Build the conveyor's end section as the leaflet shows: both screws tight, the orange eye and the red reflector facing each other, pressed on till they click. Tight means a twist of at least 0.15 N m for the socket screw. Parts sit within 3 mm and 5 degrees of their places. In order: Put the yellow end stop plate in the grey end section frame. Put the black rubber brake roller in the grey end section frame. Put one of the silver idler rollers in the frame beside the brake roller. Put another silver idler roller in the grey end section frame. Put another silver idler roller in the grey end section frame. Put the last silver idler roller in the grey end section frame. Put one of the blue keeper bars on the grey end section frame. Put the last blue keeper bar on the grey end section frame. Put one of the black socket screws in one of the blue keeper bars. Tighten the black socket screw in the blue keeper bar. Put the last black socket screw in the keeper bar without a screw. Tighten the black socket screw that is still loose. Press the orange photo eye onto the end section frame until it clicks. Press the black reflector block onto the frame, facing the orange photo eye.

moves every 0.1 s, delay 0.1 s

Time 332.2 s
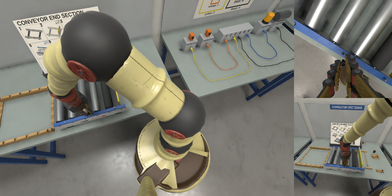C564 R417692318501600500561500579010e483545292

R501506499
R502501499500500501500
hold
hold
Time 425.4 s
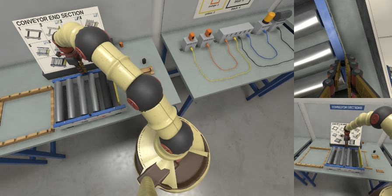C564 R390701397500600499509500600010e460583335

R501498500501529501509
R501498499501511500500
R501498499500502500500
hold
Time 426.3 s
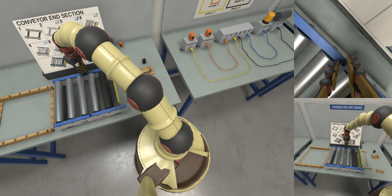C564 R390700397500600500543500590019e460583335

R502496500500484500500
R502494500500466500500
R502495500500453500500
R502497500500446500500
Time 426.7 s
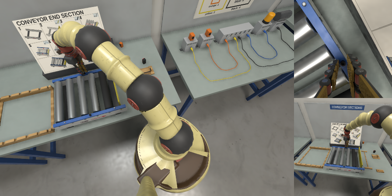C564 R390699397500600500512500599019e461583334

R502498500500443500500
R501498500500443500500
R501500499500443500500
R502501499500443500500
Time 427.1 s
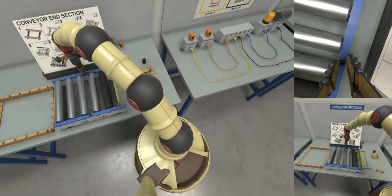C564 R390699398500600500435500576019e461583334

R502502499500448500500
R502502500500456500481
R502502500500473500500
R501500500500489500500
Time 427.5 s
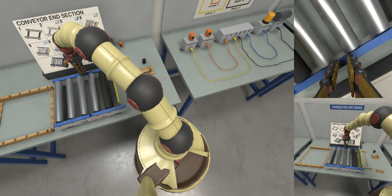C564 R390701397500600500401500517019e460583335

hold
R501498500500502501500
R501498500500516501500
R501497500500532500500
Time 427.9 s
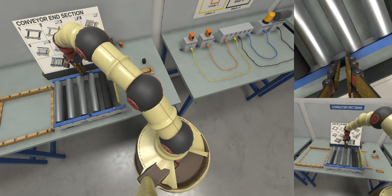C564 R390701398500600500401500515011e460584335

R501497500500546500500
R500497500500554501500
R500498500501558501500
R500498500501558500500
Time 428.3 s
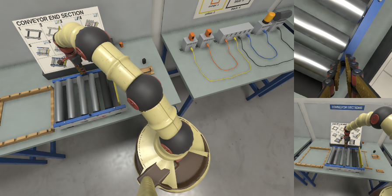C564 R390701397500600499433501574010e460584335

R500498500501558500500
R500498500500558500500
R500498500500554501500
R500498500500546501515
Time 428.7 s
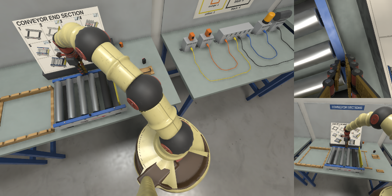C564 R390701397500600499509501600010e460584335

R500498500501529500509
R500498500501512500500
hold
R502498500500501501500
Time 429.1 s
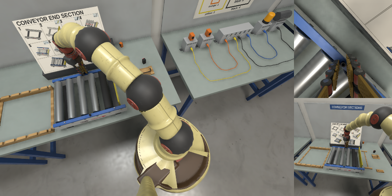C564 R390701398500600500543500590019e460584335

hold
hold
hold
hold
R501498499500483500500
